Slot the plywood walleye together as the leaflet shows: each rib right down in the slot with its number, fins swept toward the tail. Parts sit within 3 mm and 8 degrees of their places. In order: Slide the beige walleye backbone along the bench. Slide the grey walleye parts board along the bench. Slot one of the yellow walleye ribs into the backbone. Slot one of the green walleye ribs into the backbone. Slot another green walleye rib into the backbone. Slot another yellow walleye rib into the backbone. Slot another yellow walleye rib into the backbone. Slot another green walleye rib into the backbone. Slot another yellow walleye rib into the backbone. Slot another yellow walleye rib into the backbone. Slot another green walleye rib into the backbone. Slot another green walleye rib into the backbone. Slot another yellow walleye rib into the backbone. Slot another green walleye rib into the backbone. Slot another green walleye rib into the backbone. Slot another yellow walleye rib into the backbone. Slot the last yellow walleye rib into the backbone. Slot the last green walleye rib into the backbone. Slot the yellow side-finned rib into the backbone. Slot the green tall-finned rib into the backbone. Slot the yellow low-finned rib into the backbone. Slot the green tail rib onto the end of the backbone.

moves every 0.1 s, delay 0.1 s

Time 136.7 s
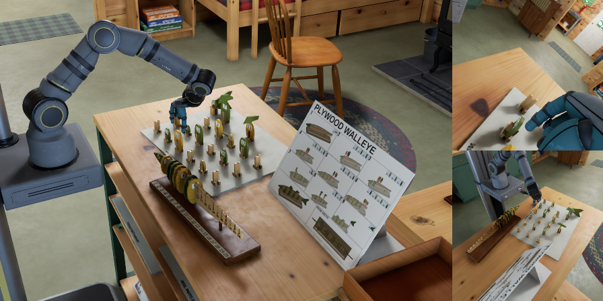C532 R460739665489599493444500583038t512504605i513574605m505537562e414655643

hold
hold
hold
R500507499
R500515499
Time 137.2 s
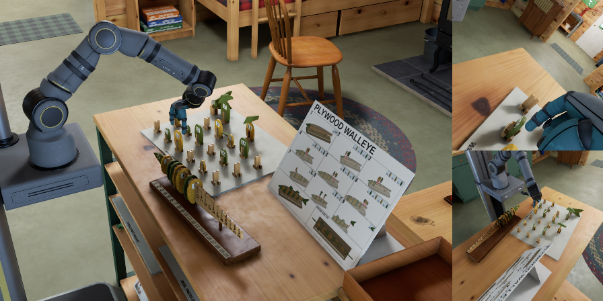C532 R460740665489599493444500583038t512504605i513574605m505537562e415655643

R500521499500500499500
R501523499e506510506
R501520499
R500516500
R500510500
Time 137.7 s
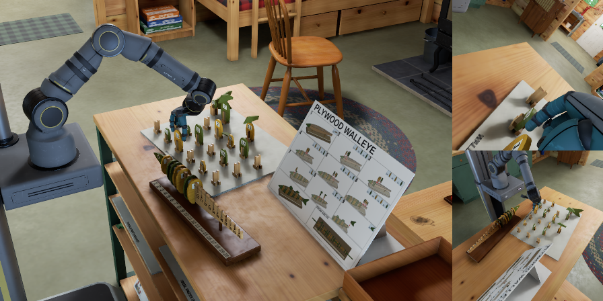C532 R460748665490599493444500583038t512504605i513574605m505537562e417659644

hold
hold
Rt500501499i500496500
Rt500506499i500494500
Rt500510500i500494500
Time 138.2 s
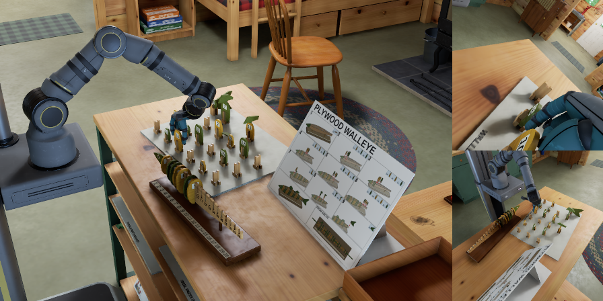C532 R460749665490599493444500583035t513506604i513571605m505537562e417659645

Rt500506500i500494500
Rt500499500i500495500
Rt500502500i500497500
Rt501510499i501491499m500500499
Rt501519498i501485498m500500497
Rt502521497i502482497
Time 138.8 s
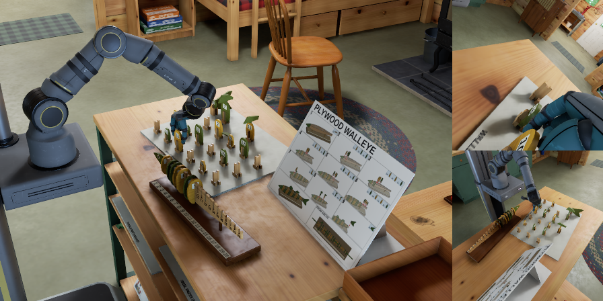C532 R460749665490599493444500583028t513511604i513566605m505537561e417659645

Rt501521496i501481496
Ri502481496m501500497
hold
hold
R500488499m500500497
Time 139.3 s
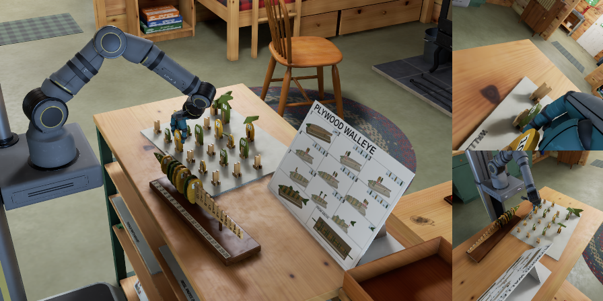C532 R460749665490599493444500583027t513512604i513565605m506537557e417659645

R500474499
R501456499500503500500
R501445497500507500500i502480496m500500498
R503441490500513500500
R505444481501519501500
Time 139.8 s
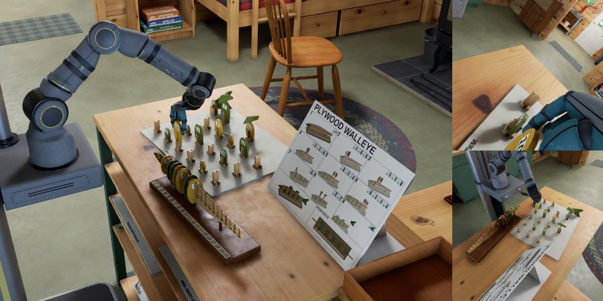C532 R460736665490599493447501585027t512512604i513566605m506537554e412652641

R507454470501523501500
R510466461501525501500e485483482
R511479455500525500500
R512489452500525500500
R512495451500525500500
